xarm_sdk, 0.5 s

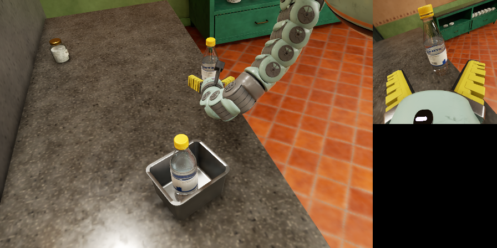R 382 226 894, 94 -27 -22, -29 -95 -8, 87. Camera -350 483 1420, 71 -16 -68, -27 -96 -5
arm.set_servo_cartesian([381.6, 225.6, 893.9, -159.9, -76.7, -36.7])
arm.set_gripper_position(845)

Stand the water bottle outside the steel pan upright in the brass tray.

arm.set_servo_cartesian([386.6, 222.6, 890.9, -178.9, -79.5, -17.6])
